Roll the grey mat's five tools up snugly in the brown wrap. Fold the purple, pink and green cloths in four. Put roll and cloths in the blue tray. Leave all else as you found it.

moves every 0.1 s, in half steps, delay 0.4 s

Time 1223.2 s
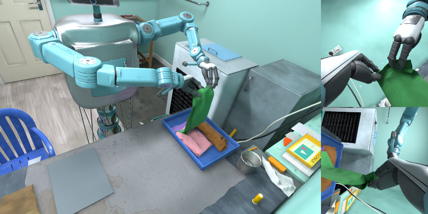C540 R557621426579560485530484594000t514537626i521551626m502555628e444586396 L573615436519571432474571566000t517462625i523448626m502453625e546576552

hold
hold
hold
hold
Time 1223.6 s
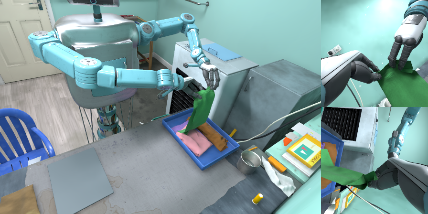C540 R557622425580558483531484594001t514538626i521551626m502555628e444587397 L573616435519570432474571566000t517462625i523448626m502453625e546577551

R498500492 L501500503
R495494497501500503500 L499496506
R492488502503496504500 L496490511
R488482509503492506500 L492484518
R484478512505492507500 L488480521502500501500
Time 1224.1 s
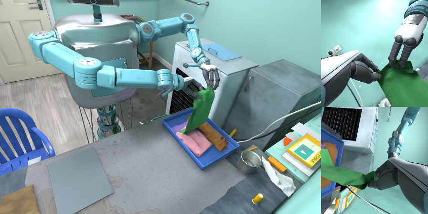C540 R557622425580558483531484594001t514538626i521551626m502555628e444587396 L573616435519570432474571566000t517462625i523448626m502453625e546577551

R483476514504492509500 L487476523
R485476514502490508500 L486476522502502501500
R484474516502490508500 L487474523503504499500
R484474516503492506500 L486474520503504502500
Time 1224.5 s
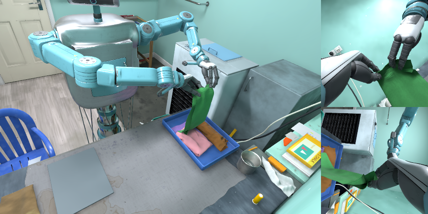C540 R556619427578561488528484595000t514538626i521551626m502555628e444586396 L572614437519571432474571566000t517462625i523448626m502453625e545575553

R485472514503494506500 L487472518503504502500
R485472514501494507500 L488472516503504502500
R484472516501492507500 L489472519503504502500
R483474518501492507500 L488474521504504505500
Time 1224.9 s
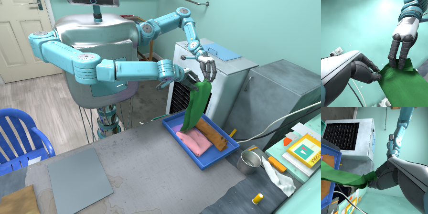C540 R552614432575566495522483596000t515538626i521551626m502555628e444582397 L569609442518572433475569567000t517462625i523448626m502453625e540571557

R482480520502494505500 L486480522504506505500
R479488520502494505500 L483488522505506503500
R478496522500496504500 L483494522505506503500
R478498522500496504500 L483498522504504505500
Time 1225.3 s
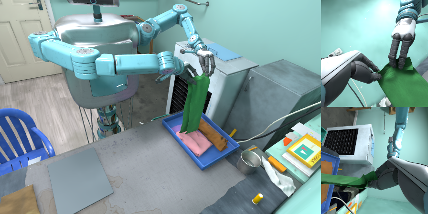C540 R549609436572569500517483597000t515538626i521551626m502554628e444578397 L566603446516574435475567570000t517462625i523448626m502453625e535568561

R478498522500496504500 L483498522503504504500
R481498521 L483498522503504502500
R482500520501498503500 L484498521503506502500
R480502519e497498494 L486500520503504502500
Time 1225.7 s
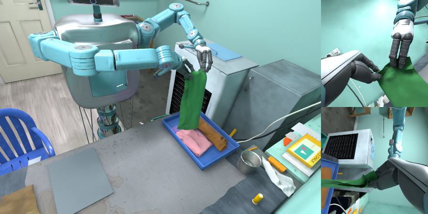C540 R545607442570572502514483597000t515538626i521551626m502554628e443575397 L563601451512576437476564573000t517462625i523448626m502453625e530567565

R484502516499498502500 L488502516503504502500
R488502514500498500500 L489504515503504502500
R489506512500498500500 L490504513
R489508512 L492506514502504501500
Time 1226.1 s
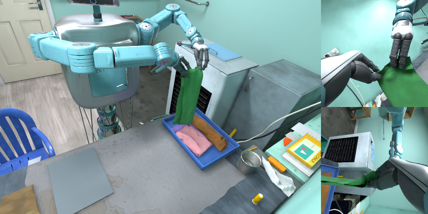C540 R542606446568573504513482598000t515538626i521551626m502554628e442572396 L559601455509578438477562575000t517462625i523448626m502453625e526569569

R490508510 L490506513
R490508510500498500500 L491506511502504501500
L494504506
R496502500
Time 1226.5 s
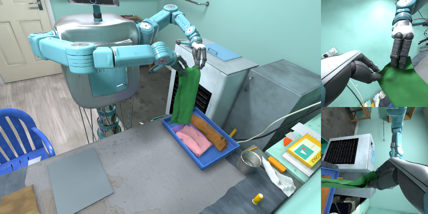C540 R539607450568573505511482598000t515538626i521551626m502554628e441572395 L557602458507579439478561576000t517462625i523448626m502453625e522571571

hold
hold
hold
hold
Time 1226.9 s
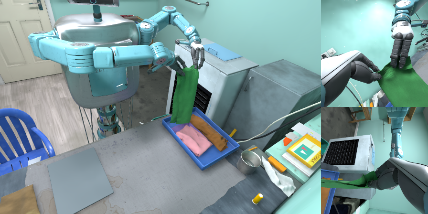C540 R538608452568573506510482598000t515538626i521551626m502554628e441572395 L556603460506580440480560577000t517462625i523448626m502453625e520573573

hold
hold
hold
hold
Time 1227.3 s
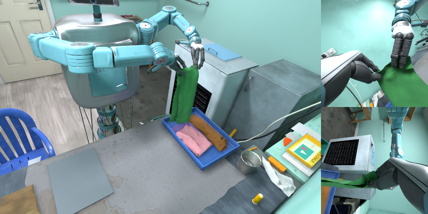C540 R538608452568573506510482598000t515538626i521551626m502554628e441572395 L556603460505580440480560577000t517462625i523448626m502453625e520573573

hold
hold
hold
hold
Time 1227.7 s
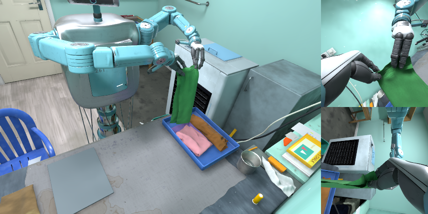C540 R538608452568573506510482598000t515538626i521551626m502554628e441572395 L556603460505580440480560577000t517462625i523448626m502453625e520573573

hold
hold
hold
R501506494 L501506498498500499500
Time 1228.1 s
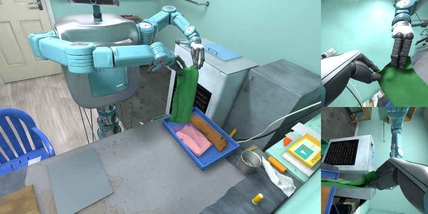C540 R538608452568573506510482598000t515538626i521551626m502554628e441572395 L556603460505580440480560577000t517462625i523448626m502453625e520573573

R503514490499502502500 L505512496
R506516490 L507514492498498499500
R506516490500502500500 L508514491
R505514487500504500500 L506512490498498499500
R506514485 L507512488498496499500
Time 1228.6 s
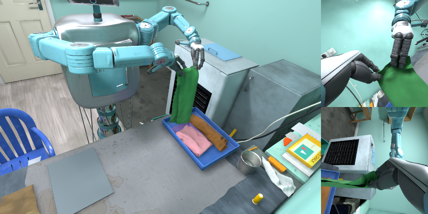C540 R538609452568573506510482598000t515538626i521551626m502554628e441572395 L556604460506579439480560577000t517462625i523448626m502453625e521574573

R509512484 L509512484498496499500
R510514483499502497500 L512512484497496498500
R511512481 L512510484497496498500
R511510481499502497500 L512508484497496498500
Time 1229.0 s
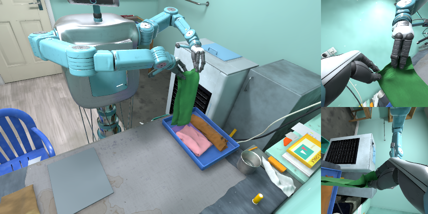C540 R539612450568573505512483598000t515538626i521551626m502554628e441574395 L557606458507578438479561576000t517462625i523448626m502453625e523574572

R511508481 L513508482497496498500
R512508479499504497500 L514508483497496498500
R514506478499506497500 L515506481497496498500
R514506476499506497500 L515506481495496497500
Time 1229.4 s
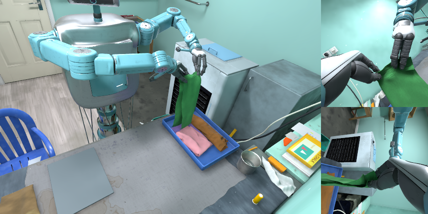C540 R542615446569572504513483598000t515538626i521551626m502554628e442577395 L559609455510577437477563574000t517462625i523448626m502453625e527574570

R514506476499506497500 L516506479
R514506476499506497500 L516504479497498498500
R514506478499506497500 L515504481497496498500
R513504477499506497500 L514504483497496498500
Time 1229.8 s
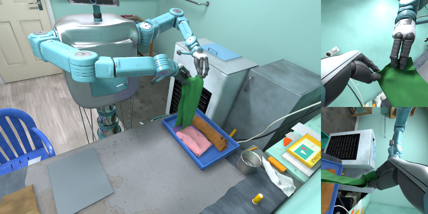C540 R544616442570571502515483597000t515538626i521551626m502554628e442580395 L562610451513575435476566572000t517462625i523448626m502453625e531575567

R513504477499506497500 L513504482497498498500
R513504477499506497500 L513502482498498499500
R512504479500506496500 L514502483498496499500
R510504478498506495500 L514504483
